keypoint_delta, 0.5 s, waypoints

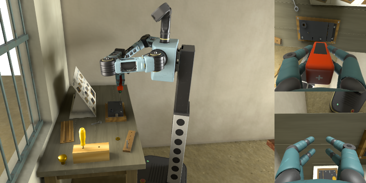R -139 730 1804, -1 100 1, 13 1 -99, 28, tips 19 -22 131, 19 22 131, -19 22 131, -19 -22 131. L -112 596 1504, 0 100 -2, -21 2 98, 34, tips 18 25 130, 19 -25 131, -19 -27 131, -19 23 130. Base. Camera 830, 1 40 92, 100 -2 0

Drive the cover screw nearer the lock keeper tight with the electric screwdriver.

R500500500500500504501500496t500499500i500500500m500500500r500500500 L500507500504499487498500516t499462480i501554455m501556453r501448459 B500500500
